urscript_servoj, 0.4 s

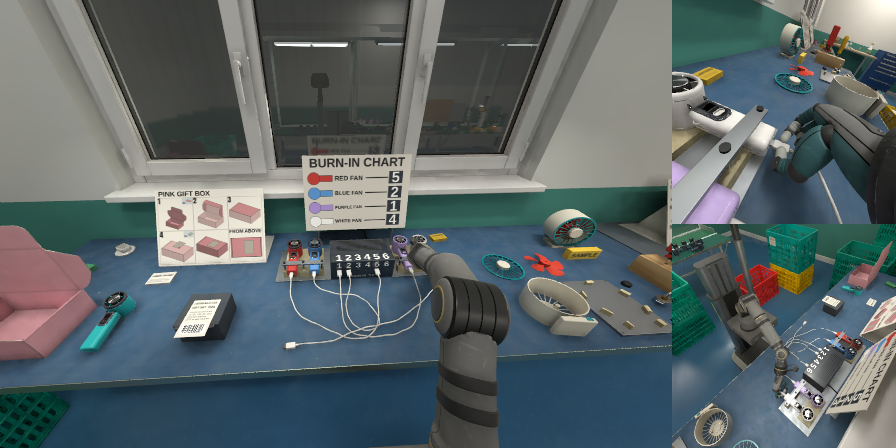R joints 17 38 5 83 117 -40 -49, 616 -227 44, 49 -4 -87, -3 -100 3, 2, tips 12 28 91, 15 48 93, 6 38 53. Torso joints 363. Base. Camera 27 154 618, 85 -4 -53, -4 -100 0
servoj([0.3029, 0.6674, 0.0854, 1.4473, 2.0496, -0.6915, -0.8572])
rq_move(248)
set_thumb([0.012, 0.028, 0.091])
set_index([0.015, 0.048, 0.093])
set_middle([0.006, 0.038, 0.053])
set_torso([0.363])
set_base([0.000, 0.000, 0.0000])

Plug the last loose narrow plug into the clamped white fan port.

servoj([0.2867, 0.7084, 0.0937, 1.3784, 2.0678, -0.7433, -0.8592])
rq_move(255)
set_thumb([0.020, 0.051, 0.075])
set_index([0.021, 0.026, 0.075])
set_middle([0.006, 0.038, 0.052])
set_base([0.000, 0.000, 0.0002])
